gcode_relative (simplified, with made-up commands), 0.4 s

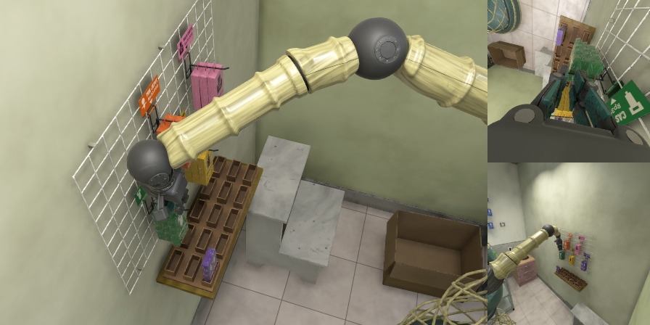R 951 -97 396, -6 -26 -96, 97 -23 0, 14. Base. Camera 740 496 1301, 5 -62 -78, -100 -8 0

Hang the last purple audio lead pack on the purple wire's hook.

G91 G1 X-60.9 Y12.3 Z-12.8 A5.2 B-1.5 C0.0 S14.0
